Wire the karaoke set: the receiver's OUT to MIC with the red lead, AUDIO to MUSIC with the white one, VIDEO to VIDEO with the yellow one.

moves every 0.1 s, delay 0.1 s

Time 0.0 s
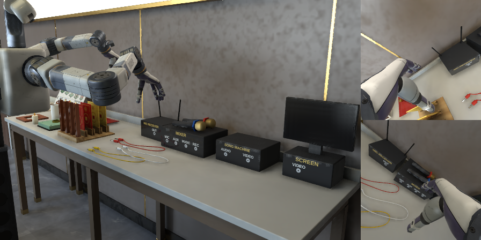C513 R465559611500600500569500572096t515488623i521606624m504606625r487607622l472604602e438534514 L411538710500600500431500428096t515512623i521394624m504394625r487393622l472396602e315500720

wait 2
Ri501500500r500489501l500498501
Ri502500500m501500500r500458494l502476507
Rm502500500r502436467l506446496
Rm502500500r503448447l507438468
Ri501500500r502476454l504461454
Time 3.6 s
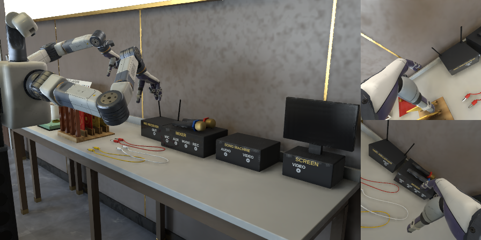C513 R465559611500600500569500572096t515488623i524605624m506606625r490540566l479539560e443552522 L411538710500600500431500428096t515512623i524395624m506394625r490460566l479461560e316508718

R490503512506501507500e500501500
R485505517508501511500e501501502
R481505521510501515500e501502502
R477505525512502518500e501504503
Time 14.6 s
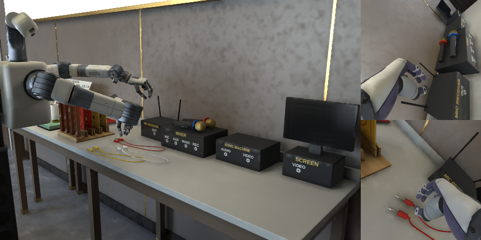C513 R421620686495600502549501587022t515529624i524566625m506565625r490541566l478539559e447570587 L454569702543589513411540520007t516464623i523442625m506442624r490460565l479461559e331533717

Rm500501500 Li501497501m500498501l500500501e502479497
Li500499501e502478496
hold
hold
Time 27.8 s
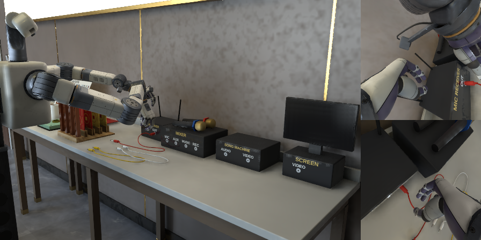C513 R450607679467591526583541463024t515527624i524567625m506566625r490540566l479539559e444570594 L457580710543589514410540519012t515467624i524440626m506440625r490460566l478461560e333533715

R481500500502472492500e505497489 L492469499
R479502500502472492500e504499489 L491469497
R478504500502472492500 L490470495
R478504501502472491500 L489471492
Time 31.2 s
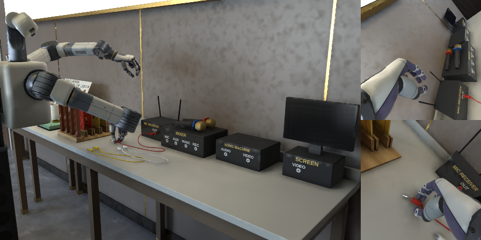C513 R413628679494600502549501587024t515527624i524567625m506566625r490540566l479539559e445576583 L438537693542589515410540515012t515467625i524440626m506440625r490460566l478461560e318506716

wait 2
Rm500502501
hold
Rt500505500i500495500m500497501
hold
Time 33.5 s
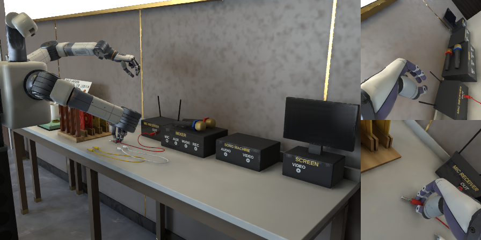C513 R413628679494600503549500587007t514536624i524558626m506558625r490540559l479540553e445576583 L438537692543589515410540515012t515467625i524440626m506440625r490460566l478461560e318506716

hold
hold
R500501499r500501499l500501499 L506506497
R501496499499501500500 L511513494
R503487499499505502500 L515519491
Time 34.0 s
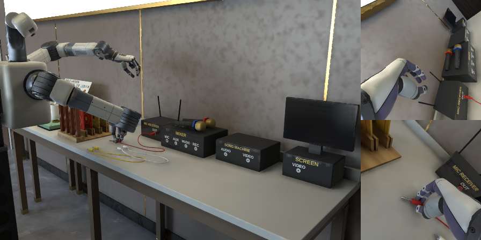C513 R413628679494600502549501587007t514536624i524558626m506558625r490541557l478541552e445576583 L439538692543589515410540515012t515467625i524440626m506440625r490460566l478461560e318506716

R506477498499510503500r499501499l500501499 L516521490
R511472495499515504500 L516522490
R514473491499517505500 L516522489501500500500
R516480489499519506500 L517522489
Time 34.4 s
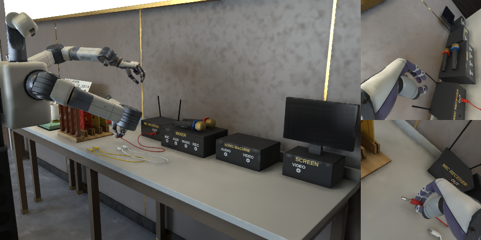C513 R417618677489599503565505576007t514536624i524558626m506558625r490542556l478542551e446573583 L447548687542589515410540515012t515467625i524440626m506440625r490460566l478461560e327511714

R517489488499519506500 L518522489e521510492
R518497486498519506500 L518522489e519510492
R519500485498519506500 L517522489
R519502484498518506500e503498488 L516522489
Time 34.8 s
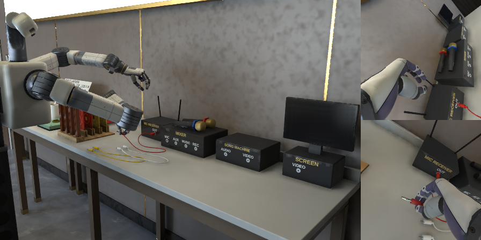C513 R424615671481598505582513556007t514536624i524558626m506558625r490542556l478542551e447573579 L454557683542589516410540515012t515467625i524440626m506440625r490460566l478461560e335516711

R521502483499519505500 L517522490
R521502482499519505500 L517522490
R521503482498519506500 L517522489
R521502482498519506500 L517521489
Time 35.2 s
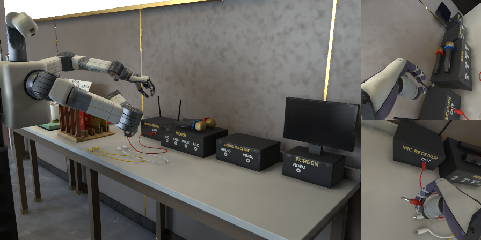C513 R432616664475596509592521532007t514536624i524558626m506558625r490542556l478542551e448573573 L461566678542589516410540515012t515467625i524440626m506440625r490460566l478461560e343522707

R521502482499518506500 L517521489
R520503482499518505500 L517522489
R521503482498518505500 L517521489e517514486
R521502483498519506500 L517521489
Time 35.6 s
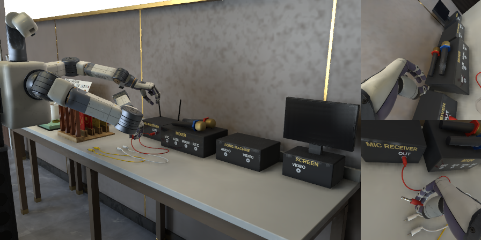C513 R439616658471595514596527510007t514536624i524558626m506558625r490542556l478542551e448573568 L467574674542589516410540515012t515467625i524440626m506440625r490460566l478461560e348528703

R521502482499519506500e502496487 L517522490
R520503482499519506500 L517522489e514528486
R521502482498519505500e500498493 L516522490e513533486
R520502482498519506500e500498489 L516522490e512532484
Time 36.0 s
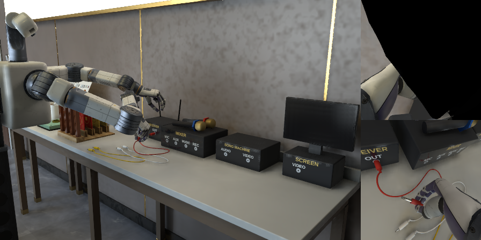C513 R449617650468592521591536480007t514536624i524558626m506558625r490542556l478542551e449573562 L475584669542589516410540515012t515467625i524440626m506440625r490460566l478461560e356539696

R521502482499519506500 L515521491e511529483
R520503482499518506500 L512521492e510527484
R520503482499518505500 L508519495
R519502484499518505500 L504518498
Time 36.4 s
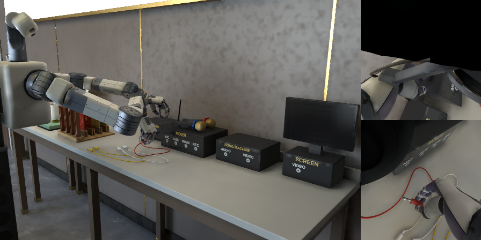C513 R457618643467590529580543457007t514536624i524558626m506558625r490542556l478542551e449572557 L480592666542589516409540515012t515467625i524440626m506440625r490460566l478461560e360549689

R519502486498519506500 L502517499
R518502490498518506500 L500515500
R518503494499516505500 L500512500
R519503502499513503500 L500510500
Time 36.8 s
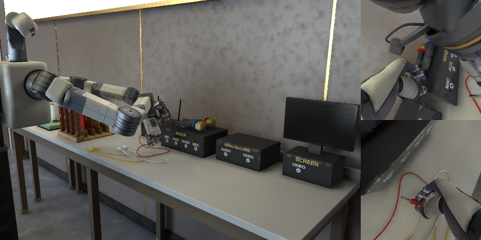C513 R465619639468588535562548438007t514536624i524558626m506558625r490542556l478542551e448572557 L480599666542589516410540515012t515467625i524440626m506440625r490460566l478461560e360553688

R519502508499510503500 L500508500
R517502513499508502500 L500508501
R515502514500507502500 L501510501t501501500
R510503510500504501500
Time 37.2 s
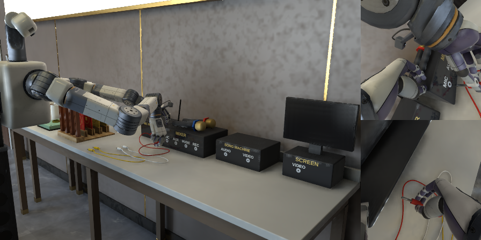C513 R471620642469587538553549431007t514536624i524558626m506558625r490542556l478542551e449572562 L480600666543589516410540515010t514465624i524440626m506440625r490460566l478461560e360554688

R506502505 L502509501t502503501
Lt502504502
Lt503505502
Lt503506502
Lt504507502
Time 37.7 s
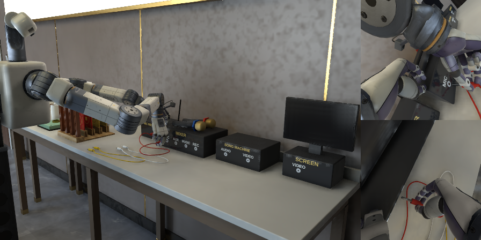C513 R473620644470587539552549430007t514536624i524558626m506558625r490542556l478542551e449573565 L479600666543589516410540515009t514464624i524440626m506440625r490460566l478461560e360554688

hold
R503503500 Lt504508502
R504503501 Lt504508502
Lt505509502
R502502501 Lt505509502
Lt505510502
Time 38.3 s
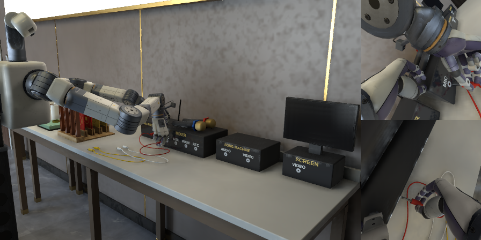C513 R473620644470587539552549430007t514536624i524558626m506558625r490542556l478542551e449573565 L480600666543589516410540515010t514465623i524440626m506440625r490460566l478461560e360554688

hold
R502501501 Lt505510503
R503501502500501500500 Lt505511503
R504501503
R505501503
R505501504 Lt506512503
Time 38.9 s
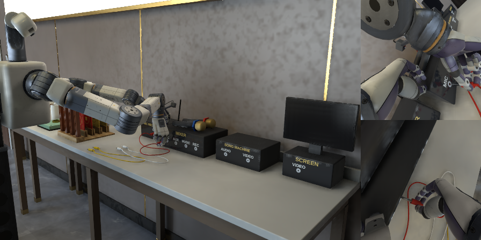C513 R474620645470587539551549429007t514536624i524558626m506558625r490542556l478542551e449573566 L480600666543589516410540516010t514465624i524440626m506440625r490460566l478461560e360554688

R506501504
R506501505 Lt506513503
R506501506
R507502506
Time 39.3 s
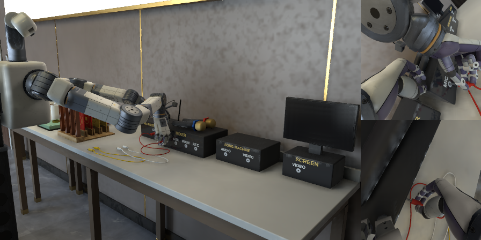C513 R475620647470587539551549429007t514536624i524558626m506558625r490542556l478542551e449572568 L480600666543589516410540516010t515465624i524440626m506440625r490460566l478461560e360554688

R508502507 Lt506513503
R508501507 Lt506514503
R508501508
R508501508
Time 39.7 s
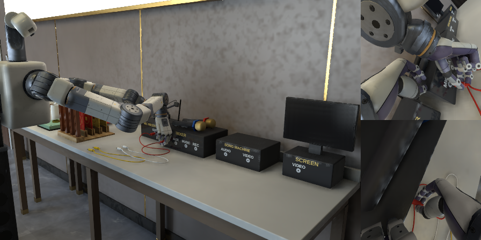C513 R478620649470587539551549429007t513536624i524558626m506558625r490542556l478542551e449572572 L480599666543589516410541516010t515465624i524440626m506440625r490460566l478461560e360554688

R507501509 Lt506514502
R507501509 Lt506515502
R508500510
R509500511
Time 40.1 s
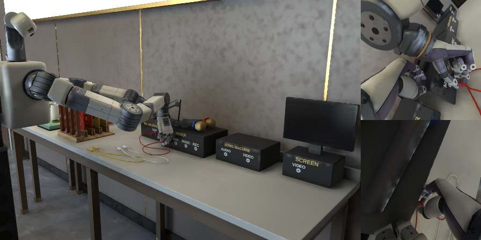C513 R479620650470587538551549429007t512536624i524558626m505558625r490542556l478542551e448571575 L480599666543589516410541516011t515465624i524440626m506440625r490460566l478461560e360554687

R510501512
R509501511 Lt507516503
hold
R505501507502500499500
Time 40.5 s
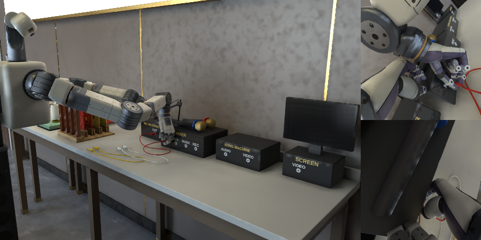C513 R481620652470587538550549429007t512536624i524558626m505558625r490542556l478542551e448571577 L480599666543589516410541516011t515466624i524440626m506440625r490460566l478461560e360554687

R505501507
hold
Lt507516503
R504501505 Lt507517503
R503501503
R502502501e502498495
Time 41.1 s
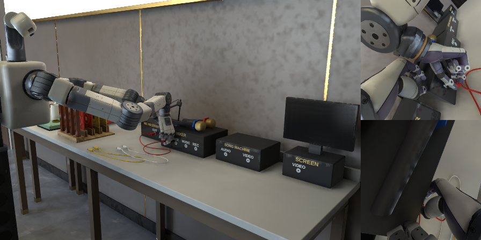C513 R481620652470587539551549429007t512536624i524558626m505558625r490542556l478542551e448571577 L480599666543589516410541516011t514466624i524440626m506440625r490460566l478461560e360554687

R500502499
R500502498 Lt507517502
Rt504520493r500501500
Rt503515495i498490496m500494497
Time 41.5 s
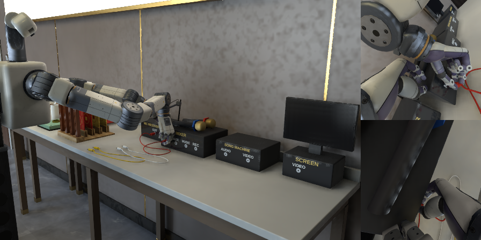C513 R480620652471587540551550430007t514536624i524558626m506558625r490542556l478542551e449571575 L480599666543589516410541516011t515466624i524440626m506440625r490460566l478461560e360554688

Rt503517494i498489496m500493497
Rt503520493i498488496m500492496
Rt503519493 L500509500
R502501500t502512496i498494497m500497498r500499502l501498502 L500507500
R503499499t502501499i499502499m500503500r500498506l501497504 L501503499
R504493496t501495500i499506499m500507500r501496507l501498506 L500499499
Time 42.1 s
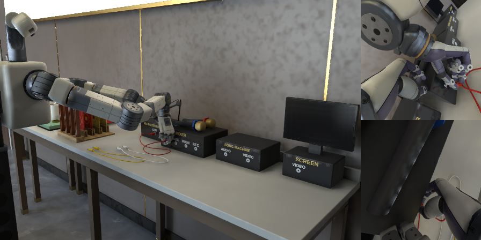C513 R481620652470587540551550430009t514535624i524558626m507558625r490542558l478540553e449571574 L480599667543589516410540515012t516467624i524440626m506440625r490460566l478461560e360554688

R503486491500498499500t501494500i500507500m500507501r500499507l500499504 L499494499
R496480487500491497500t501494500 L496490500t504512502
R487477486501484495500t500497500i500502500m500501500r500501503l500500502 L494487501t501507502
R480477486501478493500 L492483503t497495500
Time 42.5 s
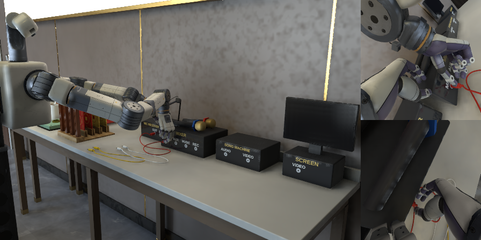C513 R479613647469588536560548436021t515528624i524565625m507565625r490540565l478539557e450568568 L479596667542589516410540515027t521481627i524440626m506440625r490460566l478461560e359552690

R476480488501475492500t500501500 L491482503t495487499
R476487494501474492500l500500502 L490482504t495487498e492488513
R477494500501474492500 L490483504t497491498e493487512
R478499504501474492500 L490483507e493487512
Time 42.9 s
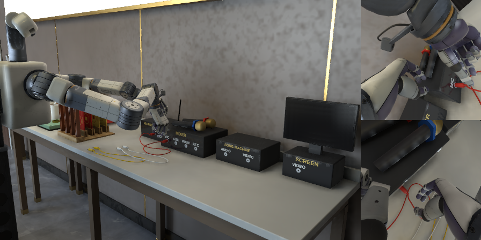C513 R469607644469591526584540463020t515529624i524564625m507564625r490540566l478539559e451566559 L475588668542589516410540515014t516469625i524440626m506440625r490460566l478461560e356547695

R478501505500474492500l501500500 L491484508e493489511
R477502507501474492500 L491484510e490491512
R476503508501474491500 L491485511e492489511
R475503508501474491500 L491486514
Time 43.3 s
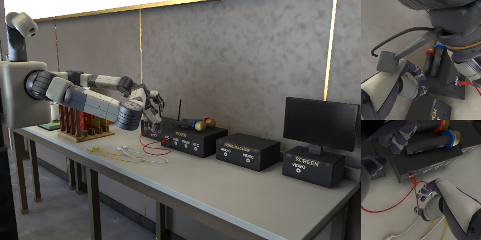C513 R460607646472595516596528497020t515529624i524564625m507564625r490540566l479539559e451566556 L471581672542589516410540515012t516467624i524440626m506440625r490460566l478461560e352543700

R474504508501474492500e500499495 L492488514
R476503508501474492500 L493488515
R477504507501474492500 L492489515
R478505506501474491500 L492490516500501500500
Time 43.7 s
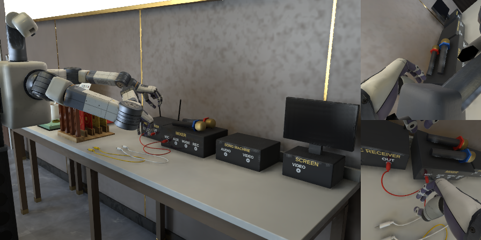C513 R450609649480598508593517533020t515529624i524564625m507564625r490540566l479539559e450566554 L468577678542589516410540515012t516467624i524440626m506440625r490460566l478461560e349540704

R480505506501474492500 L493489517
R481506505501475492500 L493490516
R480508505501477493500 L493490516
R476513504501482494500 L494491514
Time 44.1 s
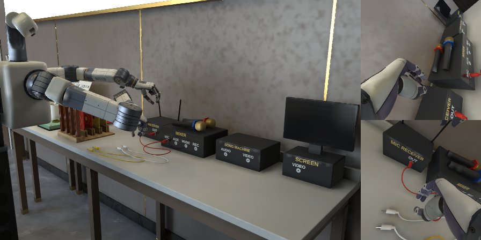C513 R443612651489599503577506564020t515529624i524564625m507564625r490540566l479539559e450567552 L465572684543589516410540516012t516467624i524440626m506440625r490460566l478461560e344537708

R475518504501486496500 L495492513
R478522502501488497500 L496494509
R483521501501490497500 L497496507
R491512499
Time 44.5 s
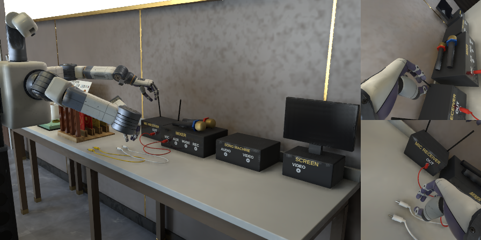C513 R434620652494600503564501577020t515529624i524564625m507564625r490540566l479539559e448571552 L463570689543589516410540516012t516467624i524440626m506440625r490460566l478461560e342535710

hold
R500500500500500500500
L500500500
hold
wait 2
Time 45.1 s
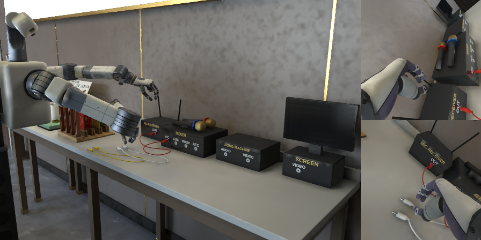C513 R433621652495600503563501578020t515529624i524564625m507564625r490540566l479539559e448571552 L463569689543589516410540516012t516467624i524440626m506440625r490460566l478461560e342535710

R499498500
hold
hold
hold
R496506503e500501505
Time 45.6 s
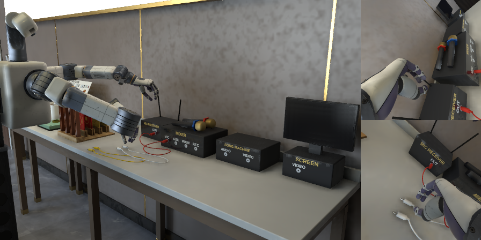C513 R433620652495600503563501578020t515529624i524564625m507564625r490540566l479539559e448571552 L463569689543589516410540516012t516467624i524440626m506440625r490460566l478461560e342535710

R492513506500499500500
R493517506
R496517503
R499514500
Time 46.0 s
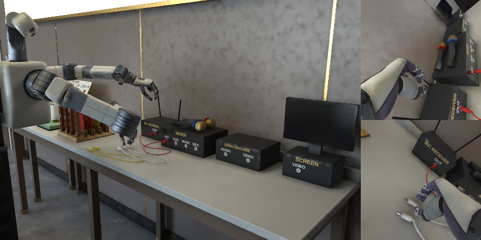C513 R430625654495600503562501578020t515529624i524564625m507564625r490540566l479539559e447574554 L463569689543589516410540516012t516467624i524440626m506440625r490460566l478461560e342535710

R500511499
R500506500
hold
Rm500501501
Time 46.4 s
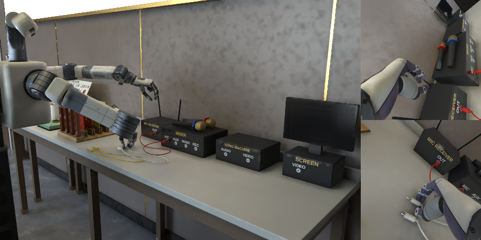C513 R430628654495600503562501578020t515529624i524564625m506564624r490540566l479539559e447575554 L463569689543589516410540516012t516467624i524440626m506440625r490460566l478461560e342535710

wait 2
Rt500505500i500496500m500497501
hold
Ri500496500m500496501
Rt500504500i500495500m500495500
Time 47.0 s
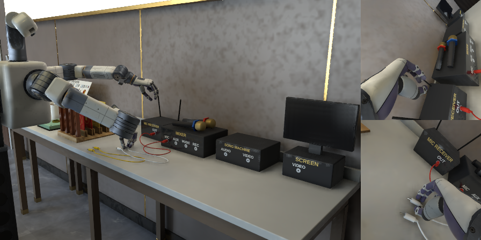C513 R431628654495600503562500578013t515533624i524561625m506562625r490540566l479539559e447575554 L463569689543589516410540516012t516467624i524440626m506440625r490460566l478461560e342535710

Rt500504500
R499504498t500504500i500495500m500495500
Rt500499500i500501500m500496501
Rt500501500i500499500m500500501
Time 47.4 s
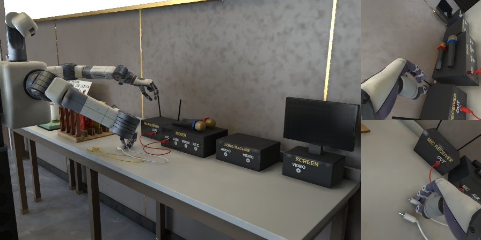C513 R430628654495600504562500578007t515535625i524558626m507558625r490540566l479539559e447575554 L463569689543589516410540516012t516467624i524440626m506440625r490460566l478461560e342535710

Rt501507498i499496499m500499499r500500499
Rt501514496i499493498m499497498r500500497l500500497
Rt502518494i498491497m499494497
Rt502516494r500500497
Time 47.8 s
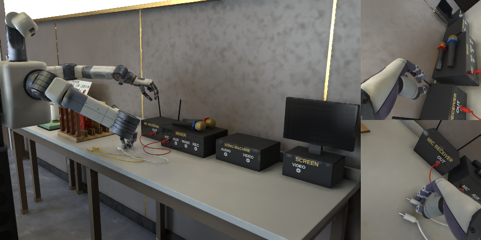C513 R430628654495600504562500578006t515537624i524558626m506557625r490540564l479539558e447575554 L463569689543589516410540516012t516467624i524440626m506440625r490460566l478461560e342535710

Rm500493497r500500497l501500498
Rl501501498
Rr500500497l501501498
Rr500500497l500500498
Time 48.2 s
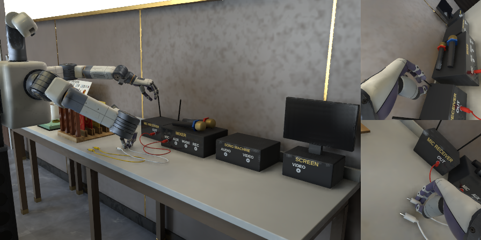C513 R430628654495600504562500578005t515538624i524558626m506557625r491540561l479540555e447575554 L463569689543589516410540516012t516467624i524440626m506440625r490460566l478461560e342535710

hold
R500503499r499501497l500500498
R500501499
R501498499
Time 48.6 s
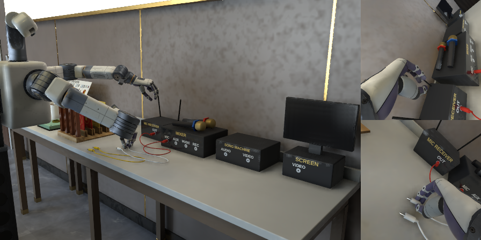C513 R430628654495600504562500578005t515538624i524558626m506557625r490541558l479540552e447575554 L463569689543589516410540516012t516467624i524440626m506440625r490460566l478461560e342535710

R502492499499502501500r500501499l500501499
R504485498500505502500
R507478495500509503500
R510472492500512504500r500501499l500501499
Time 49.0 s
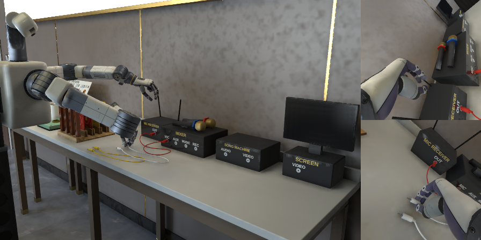C513 R432623653493600504568502574004t515538624i524558626m507557625r490542557l478541552e448573554 L463569689543589516410540516012t516467624i524440626m506440625r490460566l478461560e342535710

R512473491499514505500
R513477491499514505500e505487497
R513481491499514505500
R512483492500513504500
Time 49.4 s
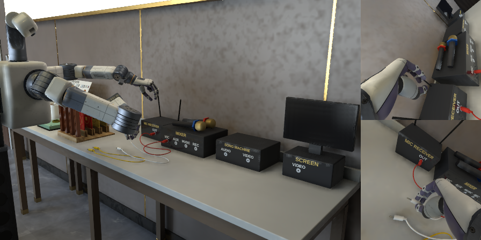C513 R437613649487599505580508559004t515538624i524558626m507557625r490542556l478542551e449568552 L463569689543589516410540516012t516467624i524440626m506440625r490460566l478461560e342535710

R507490495
R503497498500503501500
hold
hold
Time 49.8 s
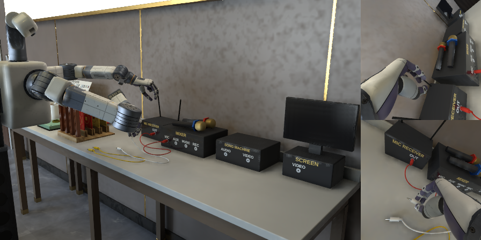C513 R439610648485599506584510553004t515538624i524558626m507557625r490542556l478542551e450567551 L463569689543589516410540516012t516467624i524440626m506440625r490460566l478461560e342535710

hold
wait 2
B500497500
B500490500
B500480500
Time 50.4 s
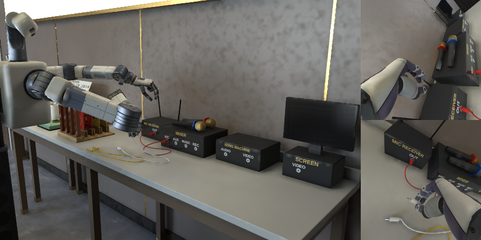C513 R439610647485599506584510553004t515538624i524558626m507557625r490542556l478542551e451567550 L464569688543589515410540516012t516467624i524440626m506440625r490460566l478461560e343535709

B500470500
B500462500
B500454500
B500447500
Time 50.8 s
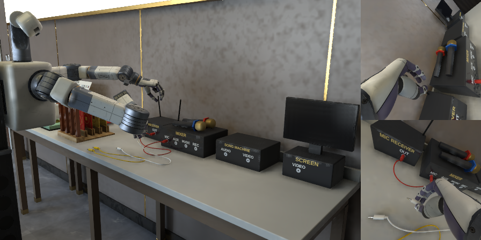C513 R450610636485599506584510553004t515538624i524558626m507557625r490542556l478542551e461567540 L475569678543589515410540516012t516467624i524440626m506440625r490460566l478461560e354535698

B500440501
B500436501
B500431500
B499429500
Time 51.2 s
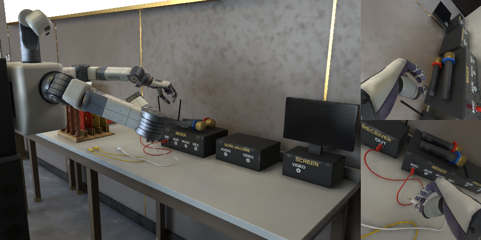C513 R469610618485599506584510553004t515538624i524558626m507557625r490542556l478542551e481567522 L494569659543589515410540516012t516467624i524440626m506440625r490460566l478461560e373535680

B499428500
B500428501
B500430500
R500500501 B500433500
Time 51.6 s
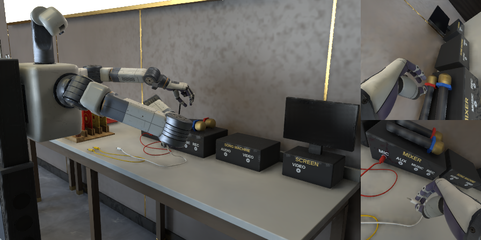C513 R489610600485599506584510553004t515538624i524558626m507557625r490542556l478542551e497567506 L513569641542589516410540516012t516467624i524440626m506440625r490460566l478461560e389535664

B500436500
B500440501
B500448501
B499455500
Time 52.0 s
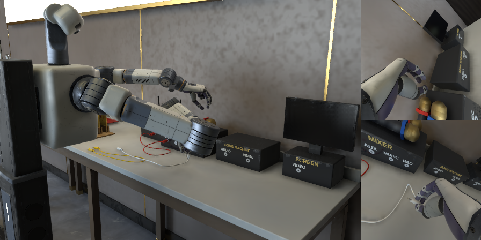C513 R510610580484599506584510553004t515538624i524558626m507557625r490542556l478542551e521567484 L534569621542589516410540516012t516467624i524440626m506440625r490460566l478461560e412535642

B499463500
B500472500
B501480500
B500490500
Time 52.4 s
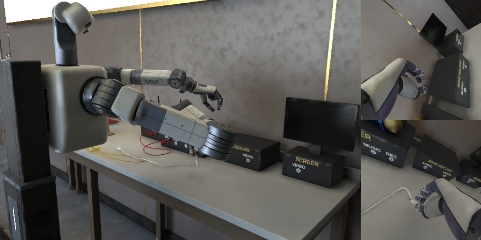C513 R518610571484599506584510553004t515538624i524558626m507557625r490542556l478542551e528567476 L543569612542589516410540516012t516467624i524440626m506440625r490460566l478461560e420535634

hold
hold
hold
hold
